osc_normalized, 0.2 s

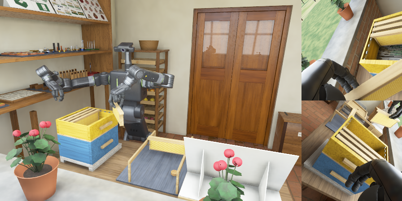R 478 -329 360, 0 0 -100, 9 100 0, 27, tips 15 25 124, 24 68 126, 6 68 126, -10 40 66, -21 39 60. L 600 213 411, 3 -3 -100, -64 77 -5, 16, tips 15 -30 124, 24 -61 126, 6 -62 125, -10 -42 56, -22 -42 51. Base. Camera 1663 798 785, -91 -32 -27, -34 94 1

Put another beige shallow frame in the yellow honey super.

[0.000, 0.000, 0.000, 0.000, 0.000, 0.000, 0.43, 0.000, 0.000, 0.000, 0.000, 0.000, 0.000, 0.000, 0.000, 0.000, 0.000, 0.000, 0.000, 0.000, 0.000, 0.000, -0.065, -0.274, 0.000, -0.004, 0.005, -0.228, 0.97, 0.000, 0.000, 0.000, 0.000, 0.000, 0.000, 0.000, 0.000, 0.000, 0.000, 0.000, 0.000, 0.000, 0.000, 0.000, 0.000, 0.000, 0.000]
